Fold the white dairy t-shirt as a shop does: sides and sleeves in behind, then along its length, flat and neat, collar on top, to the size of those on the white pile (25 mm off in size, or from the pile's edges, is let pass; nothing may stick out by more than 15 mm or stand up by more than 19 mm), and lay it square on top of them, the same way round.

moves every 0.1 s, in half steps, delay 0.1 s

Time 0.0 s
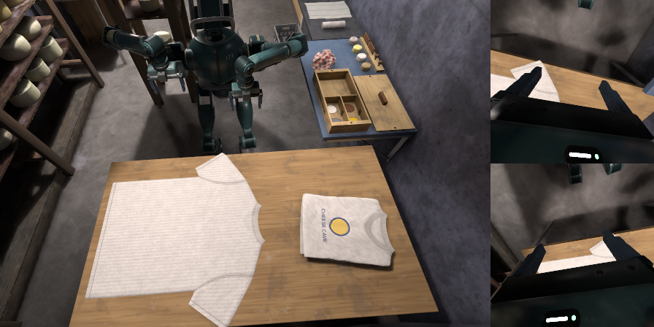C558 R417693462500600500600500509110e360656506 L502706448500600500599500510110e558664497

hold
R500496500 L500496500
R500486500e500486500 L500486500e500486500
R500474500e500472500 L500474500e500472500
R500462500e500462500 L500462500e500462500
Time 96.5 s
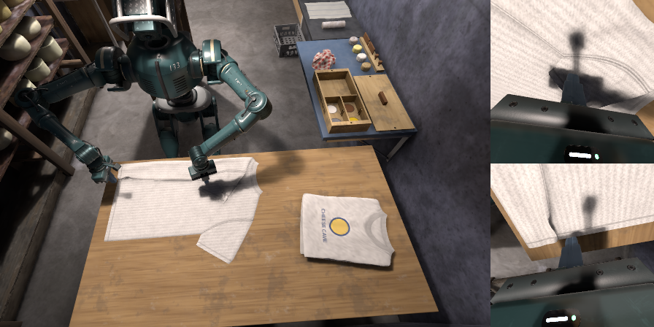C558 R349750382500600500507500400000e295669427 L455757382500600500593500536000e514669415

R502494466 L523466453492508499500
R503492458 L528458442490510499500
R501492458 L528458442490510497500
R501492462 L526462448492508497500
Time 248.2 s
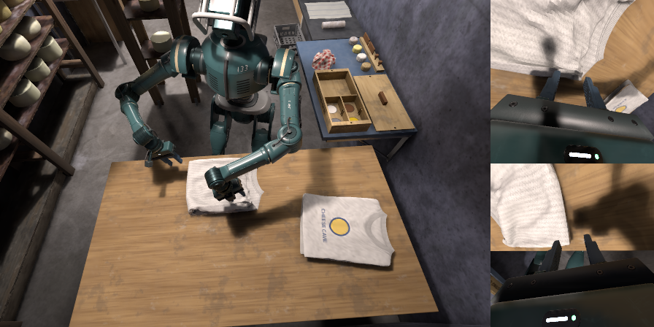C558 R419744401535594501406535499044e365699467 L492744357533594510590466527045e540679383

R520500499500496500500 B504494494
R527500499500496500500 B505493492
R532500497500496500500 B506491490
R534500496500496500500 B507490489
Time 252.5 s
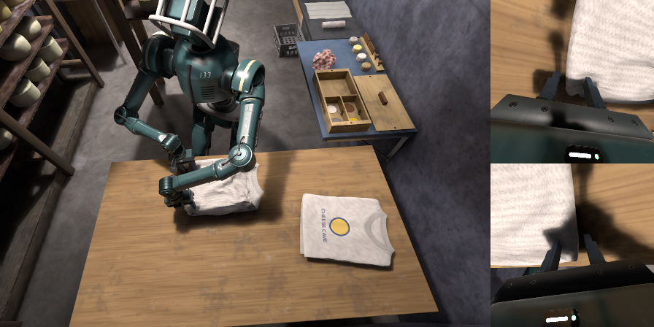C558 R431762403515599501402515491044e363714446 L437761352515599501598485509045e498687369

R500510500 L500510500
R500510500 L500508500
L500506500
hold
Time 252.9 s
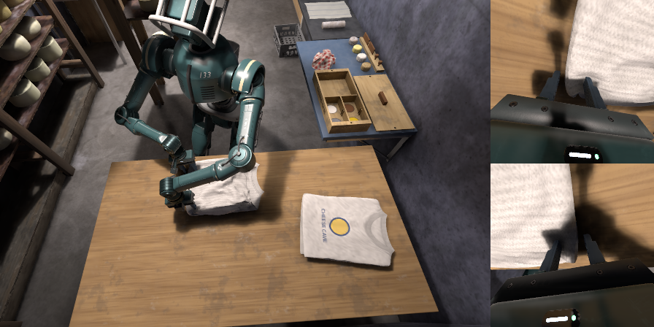C558 R431764403515599501402515491044e363714446 L437763352515599501598485509045e498688369

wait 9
L500500500
hold
hold
hold
R500504500 L500504500
R500506500 L500506500
R500506500
hold
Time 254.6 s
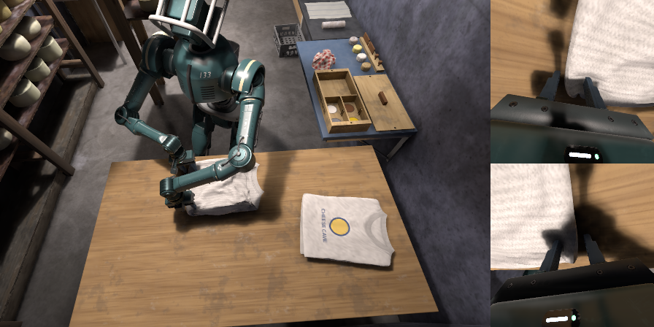C558 R431765403515599501402515491044e363714447 L437764352515599501598485509045e498688369

hold
R502502499500500500495 L503502501501500502494
R504502500500500500490 L504502500501500502489
L504502500
R503504501503500501495 L504504500500500500493
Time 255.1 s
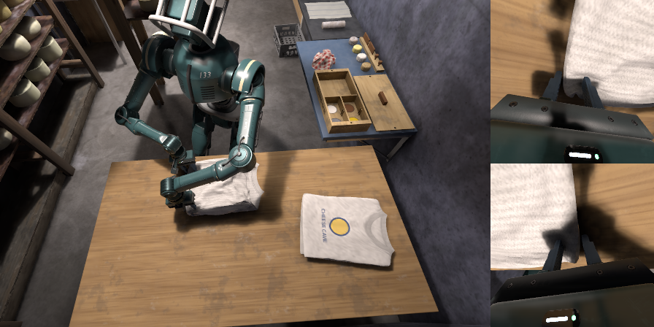C558 R432765403515599501402515490034e363715447 L437764352515599501598485509035e499688369

R504504500 L504504500
R504504500500500500493 L504504500501500502495
R505504502 L504504500
R504504500501500502496 L504506500498500501496
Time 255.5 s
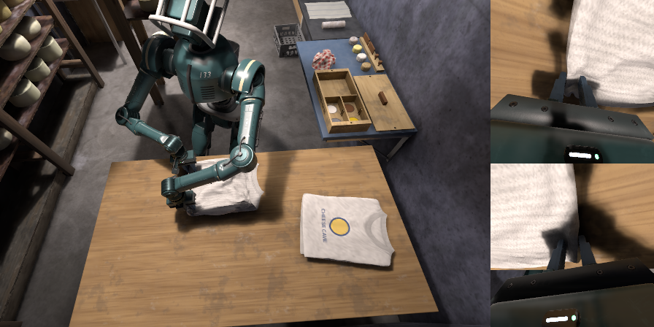C558 R433765403516599501402516490023e364715446 L438764352515599502598485509024e500688369

R504504500 L504506500
R503506501501500502496 L504506500500500500495
R504506500 L506506499
R504506500500500500496 L506506499500500500495
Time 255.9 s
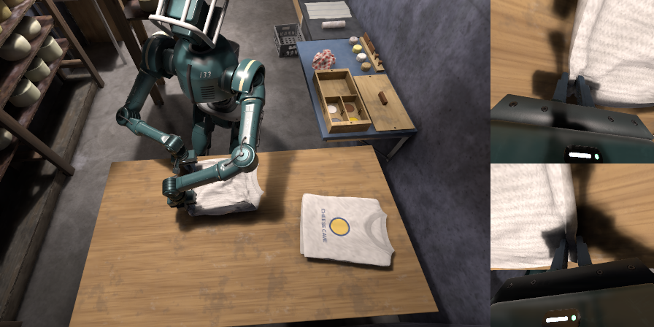C558 R433764403515599501402515491016e365715446 L439764352515599501598485509017e501688369

L506506499
R504506503503500501493 L506508499500500500493
R505506502503500501493 L508508498500500500493
R507508501500500500495 L511508499
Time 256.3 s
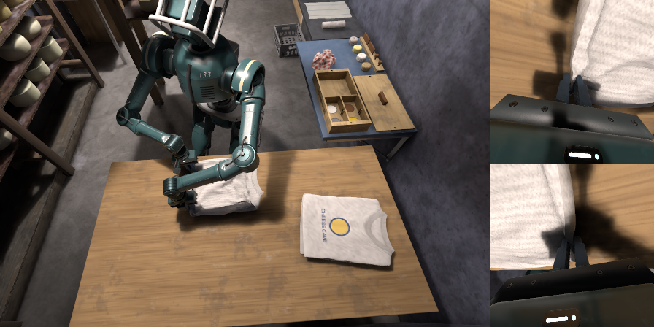C558 R434764403515599501402515491009e365715445 L439763352514599501599486509009e501688369

R504508500500500500500
hold
hold
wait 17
R505498502 L506500499
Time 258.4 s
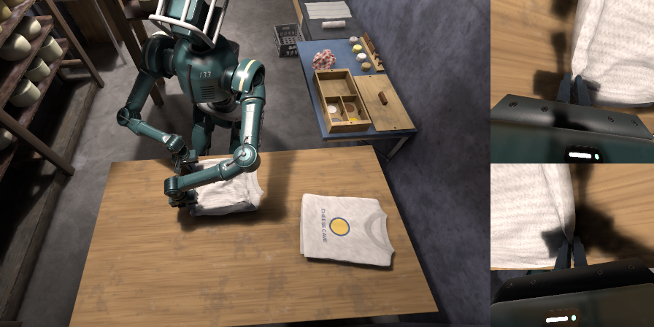C558 R435764403515599501402515491007e366715445 L440763352514599501599486509009e502688369

R508486503 L509490500
R508476503 L511480499
R508468503 L511472499
R510464502 L508466498
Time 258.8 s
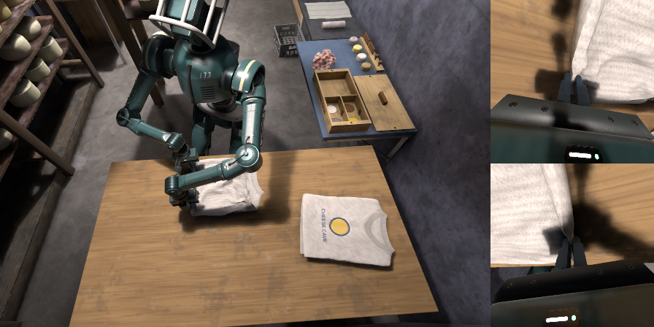C558 R436760404515599501402515491006e366714444 L442760353514599501599486509008e504686368

R509466500 L507466501
R507470501 L508470498
R505474502 L506476499
R503486501
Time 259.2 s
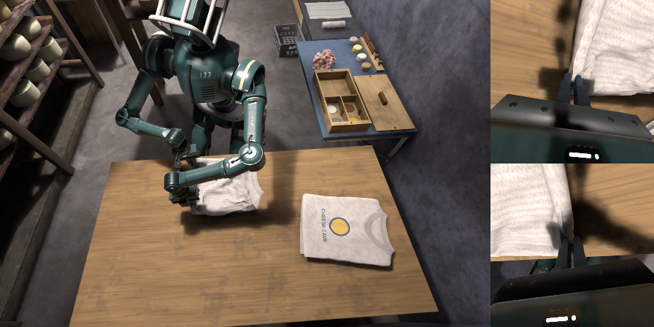C558 R438753404515599501402515491006e367712441 L444753353514599501599486509007e507683367

R502496499 L500496500
L500500500
hold
hold
R504480500 L504480498
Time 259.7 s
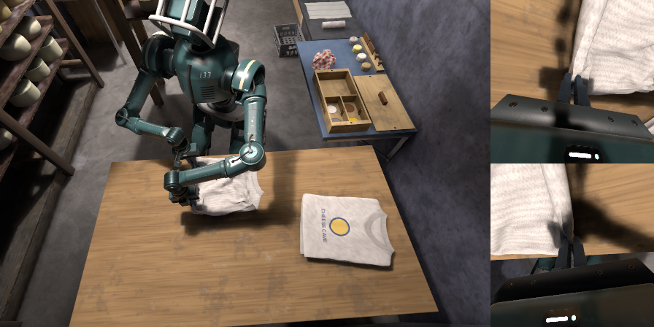C558 R438752404515599501402515491006e367711441 L444752353514599501599486509007e508682367

R509458500501500502500 L508458498
R513446500 L510446497
R513446498499500503500e508464471 L510446497499500503500
R510444497500500504500e501442466 L507444497
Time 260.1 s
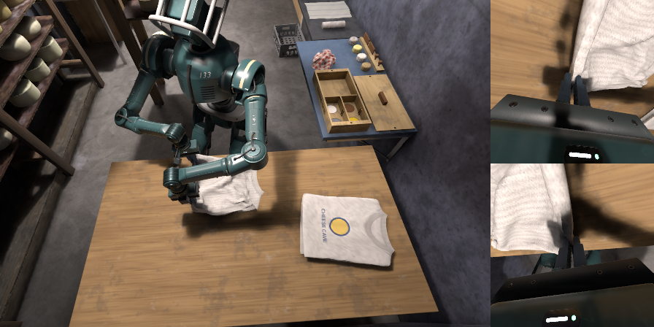C558 R440744404514599501401514491006e369708437 L445744352514599501599486509007e510679367

R509442500e499430465 L508440498499500503500
R508438498500500504500e500430469 L505438497500500504500
R506436499500498504500e504428471 L505436497500500504500
R504432498501498506500e506426475 L505432497498500505500
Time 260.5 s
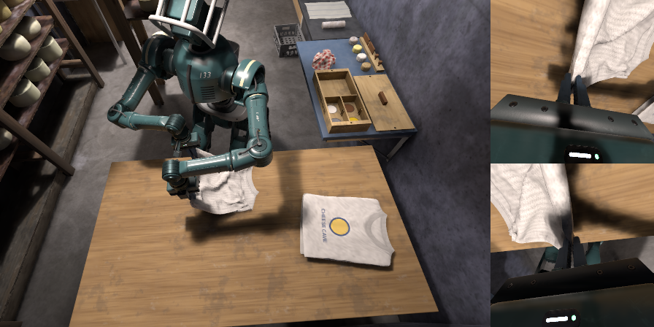C558 R442731403511599501401511491006e369694430 L447731352511599501599489509007e514673367

R504428498501500506500e509418478 L505428497499500507500
R504422498499500507500e511402481 L505422497499498507500
R504420498498498510500e514402487 L505418497500498509500e507480501
R502418499499498512500e518402491 L505418497500498509500e516470506
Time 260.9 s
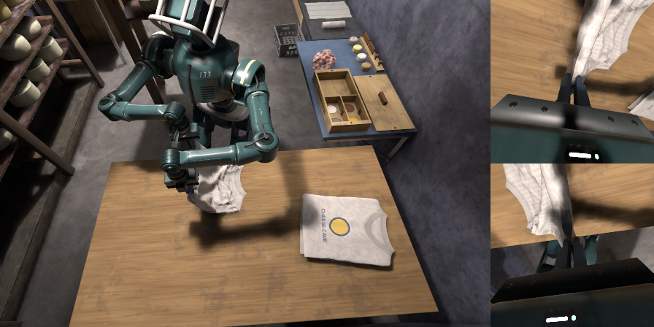C558 R443715402506600501401506490006e370675425 L448715351506600500599494510007e518666367

R501416497501498511500e520400499 L506418495498498510500
R501418497499496512500e520396508 L505418496499498512500
R498424496499496512500e519402515 L503424496499496512500
R491426495499496512500e519414520 L500426496499494512500
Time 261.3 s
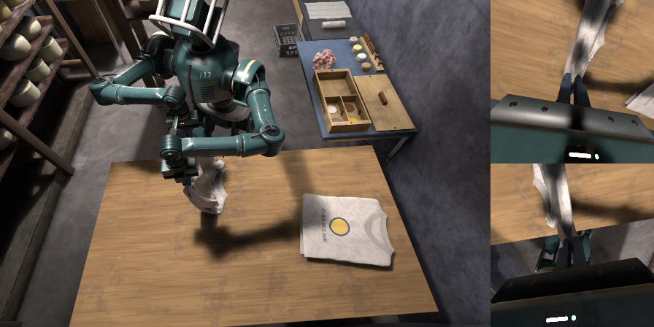C558 R443697402498600500401498488006e375653425 L449697351498600500599502511007e521659368

R484426494499494512500e517418525 L497426495499494512500
R477428493497492512500e512418534 L491428495497492512500
R467434492498490514500e510424539 L487432495497490512500
R462442490498488514500e508432543 L482442495497488512500
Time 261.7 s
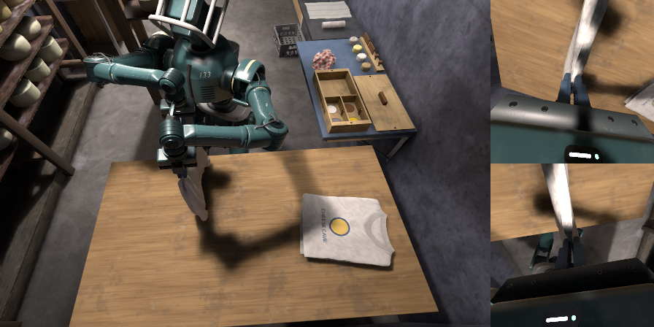C558 R440681400489599498402489484006e378635431 L448681350489599498598512516007e522653369

R457452490496486515500e503440543 L479450494496486515500
R453462490496484515500e495458536 L478462495496484515500
R446470490495482518500e491468531 L477472498494482516500
R438476486494480519500e485472534 L472478498494480519500
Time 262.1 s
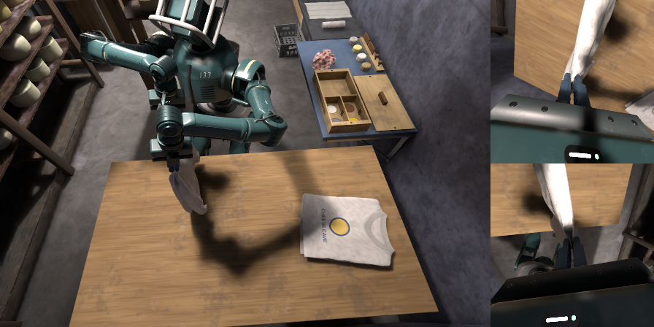C558 R431670398479598494406478475006e379622439 L444670349479598494594522525007e521649370

R432480484494478519500e477480536 L470480499494478519500
R425482483492476520500e474478542 L467482500492476520500
R422484482490474520500e470480543 L463484502492474520500
R422486482490474520500e463492538 L464486504492474520500
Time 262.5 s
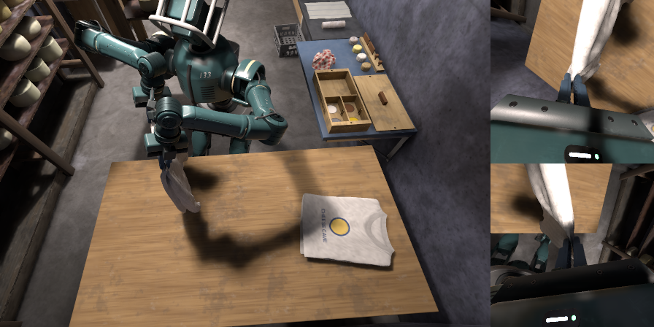C558 R416666395468593485415464461006e374617447 L437665349467593485585536539007e521648371

R427490482491474518500 L463490507489476519500
R426494480488474517500 L463494507488474517500
R423494479488474517500 L464496509488474517500
R422494478486472518500 L461498512488472517500
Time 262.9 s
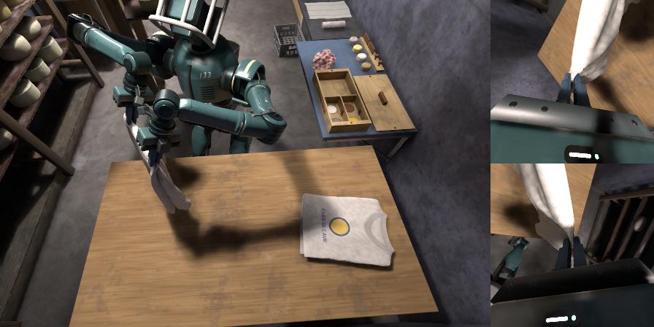C558 R399663391460587471430450449006e365617455 L429663349459586470570550551007e520647371

R423496475485470516500 L461498512487472515500
R426498476486472513500 L460496513486472513500
R429498477486474513500 L460496513486472513500
R436498478486474511500 L464498513486474513500
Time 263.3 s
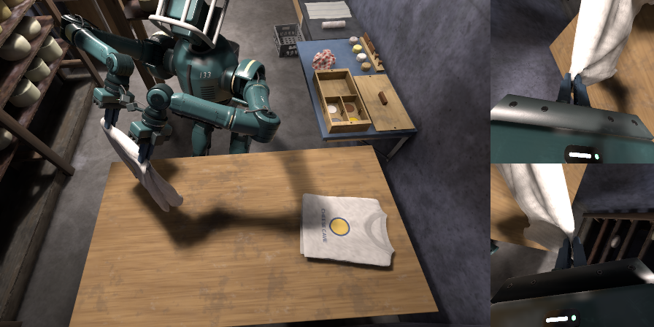C558 R383663386458578454448438442006e352623464 L421663352458578453552563558007e514645371

R443498479487478511500 L466498512487478511500
R450498480490482507500 L469500510490482507500
R455498482490482507500 L473500509491482504500
R459498484492484506500 L474500510491484504500
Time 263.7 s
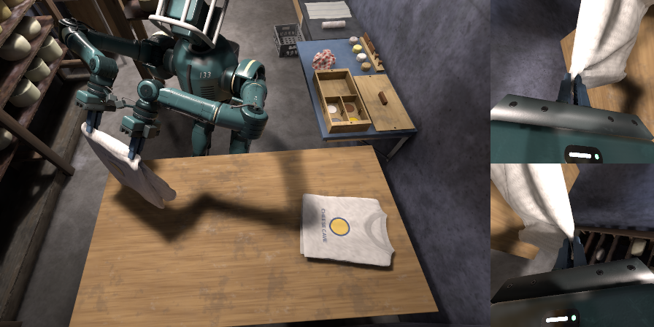C558 R370663382462570440463429440006e343630472 L413662354462570440537571559007e505642372

R461498488491486504500 L474500510491484504500
R465498488491486504500 L478500509492486506500
R470500488493488503500 L479500508493488503500
R472500489495490503500 L481500507495490503500
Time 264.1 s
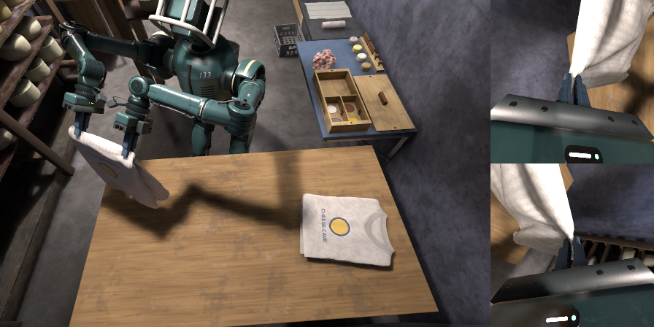C558 R361662379467565431472424441006e338636478 L408662357467565431528576558007e497639374

R476500492495490503500 L483500506496492502500
R488500497 L491500504498494501500
R497498499
hold
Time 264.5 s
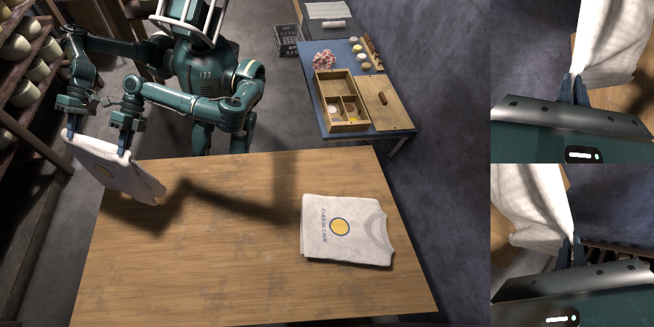C558 R356663377471562427477422442006e336639481 L404663358471562427523578558007e491638376

hold
hold
hold
hold
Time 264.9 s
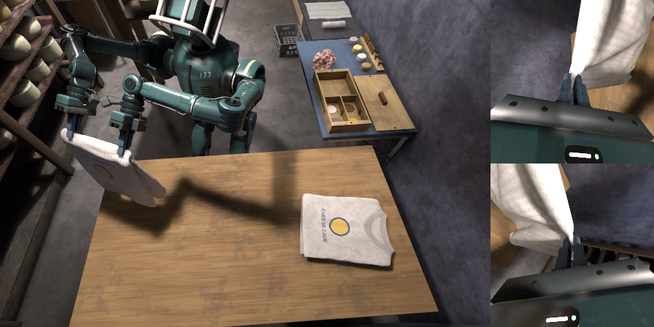C558 R356663377471562427477422442006e336639481 L404663358471562427523578558007e491638376

hold
hold
hold
hold
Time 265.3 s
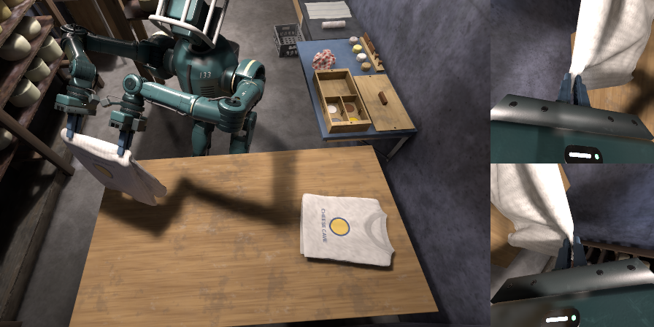C558 R356662377471562427477422442006e336639481 L404663358471562427523578558007e491638376

hold
hold
hold
hold
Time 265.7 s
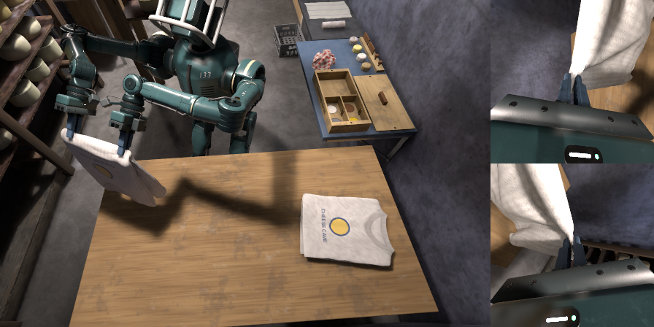C558 R356662377471562427477422442006e336639481 L404663358471562427523578558007e491638376

hold
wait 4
B500500501
B499503508
B498507520
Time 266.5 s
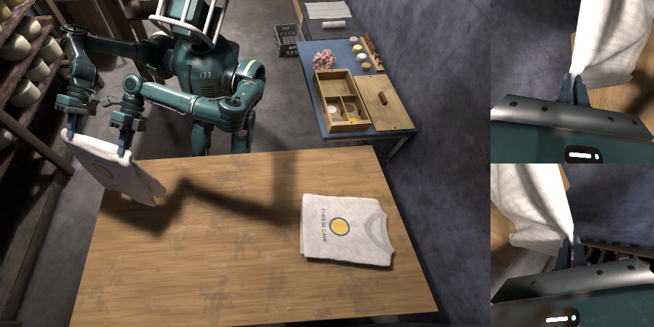C558 R357663376471562427477422442006e336639481 L405663358472562427523578558007e491638376

B497512533
B496516544
B495519554
B494522562
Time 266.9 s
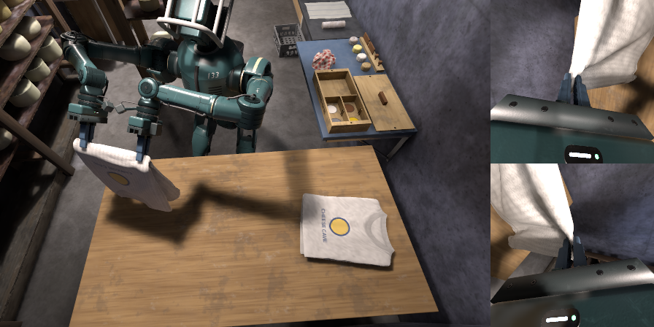C558 R374663364480562424483422440006e341639468 L424663351480562424516578560007e505638378

B494525568
B493526572
B492527576
B492527576
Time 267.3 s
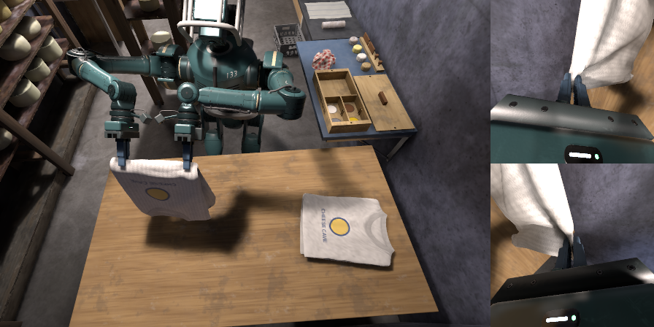C558 R412663346496562422496422438006e357639442 L464663344496562422503578562007e536638387

L500498502 B493525573
B493524569
B494522563
B495519554
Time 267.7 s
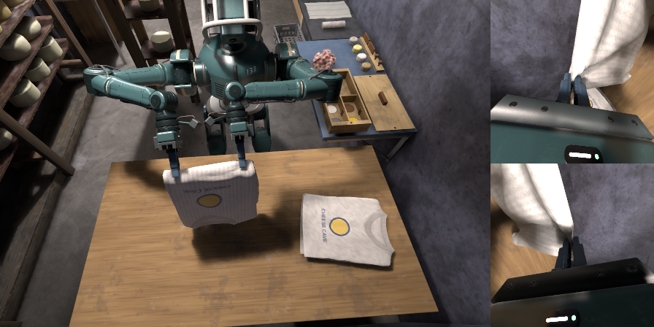C558 R454663337513562423510422439006e380639418 L505663346513562423490578561007e567638404

B496516544
B497512534
B498508522
B499503510
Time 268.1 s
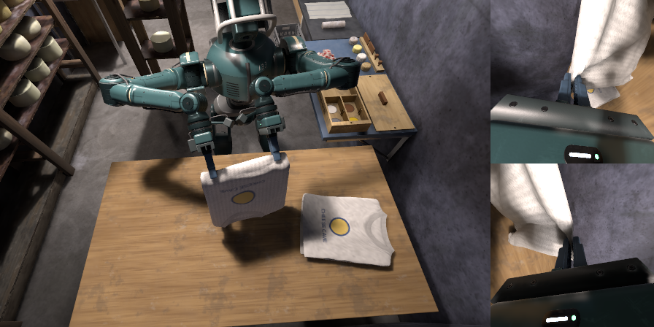C558 R479662336522562425518422441006e397639406 L528662351523562425482578559007e584638418

B501502507
B503505515
B505510529
B506515541
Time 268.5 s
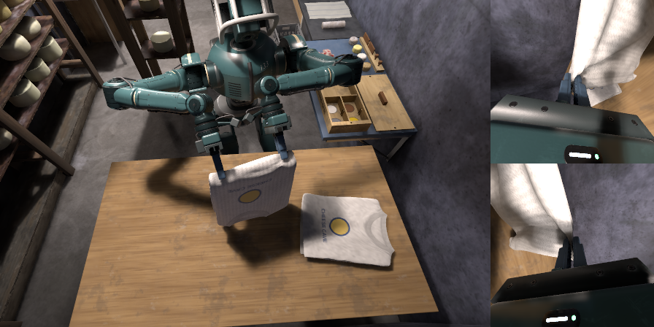C558 R486663335526562426520421441006e402639402 L534662352526562426480578559007e588638421

B508518552
B509521561
B510523568
B510525572
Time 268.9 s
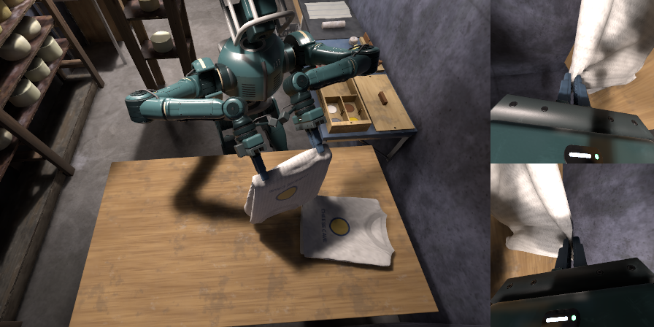C558 R520663334538562431529422445006e423639387 L565662359538562431470578555007e604638434

B510526575
B511527575
B511526573
B510524569
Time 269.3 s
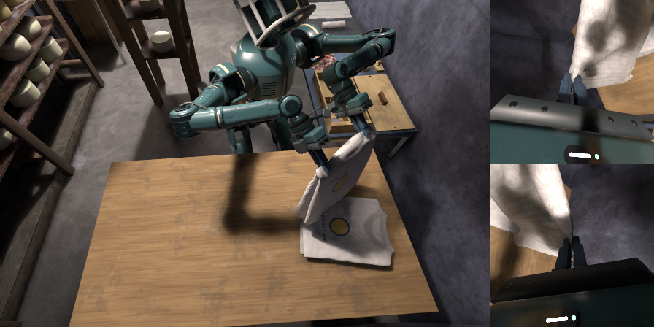C558 R566662342552562441541422454006e459639371 L604662376552562442459578546007e625638458

B509522564
B508519555
B506515546
B505511535
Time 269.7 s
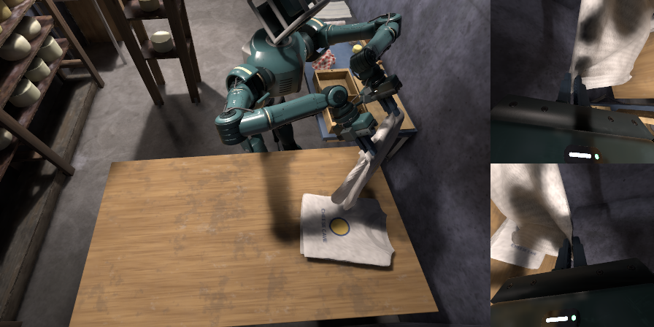C558 R601662355562562452549422462006e492639365 L632663396562562452451578538007e638638482

B504508523
B502504511
hold
hold
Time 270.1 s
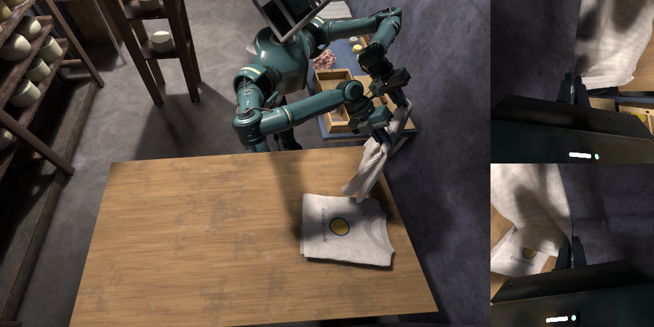C558 R612663361565562456551422465006e506639364 L641663404565562456448578535007e642638492

hold
hold
hold
hold
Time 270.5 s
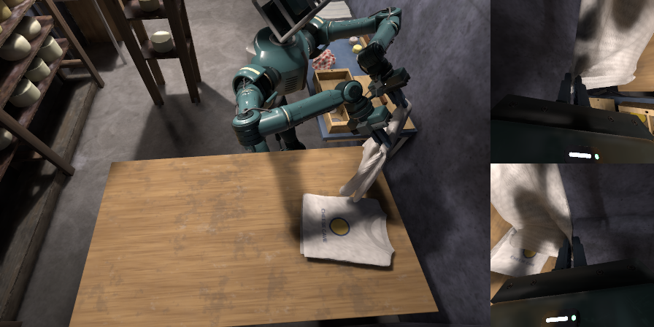C558 R611662361565562456551422465006e505639364 L640663404565562456449578535007e641638492

hold
hold
hold
hold
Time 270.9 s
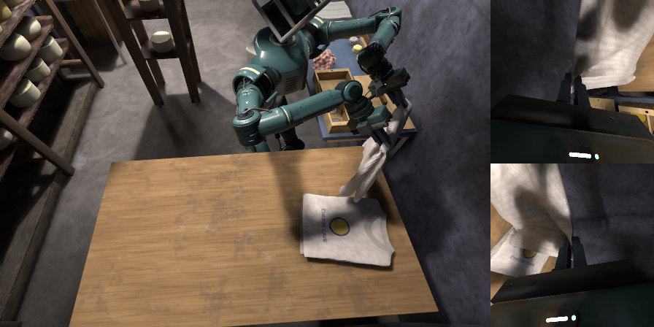C558 R611662361565562456551422465006e505639364 L640662404565562456449578535007e641638492

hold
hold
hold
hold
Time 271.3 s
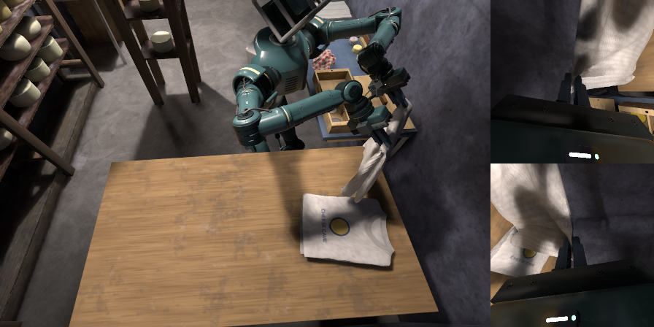C558 R611662361565562456551422465006e505639364 L640662404565562456449578535007e641638492

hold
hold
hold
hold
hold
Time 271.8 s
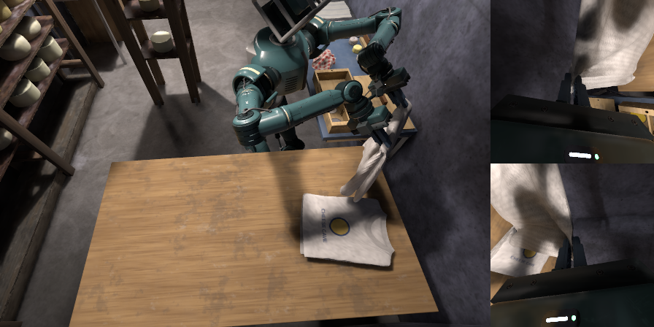C558 R611662361565562456551422465006e505639364 L640662404565562456449578535007e641638492

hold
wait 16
R503500495 L502500496
R506500488499500498500 L503500490499500498500
R509502480 L503502485499502498500
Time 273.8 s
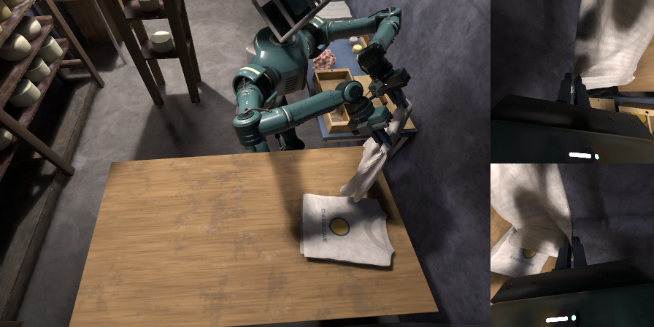C558 R612662360565562456551421465006e505639364 L640662403565562456449578535007e641638492

R513502474498502497500 L504502479499502498500
R518502468495502497500 L506502472498502497500
R520502461495502497500 L507502467496502495500
R524502456496502495500 L507502464496504495500
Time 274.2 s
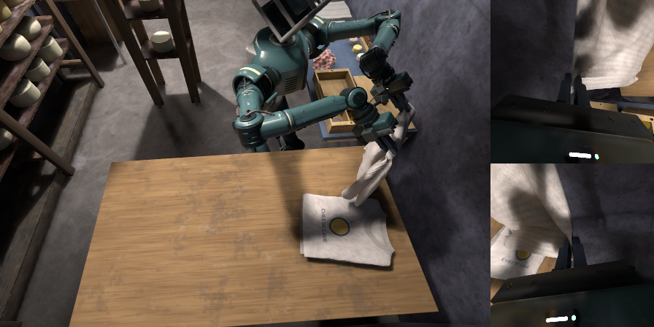C558 R615663354566559453549420466006e507641363 L641663398566560454451580535007e640639489

R527502450496504495500 L509502460496504495500
R531502445495504494500 L510504454495504497500
R532504441494504492500 L510504449493504495500
R533504435494504492500e523504500 L511504446495504494500
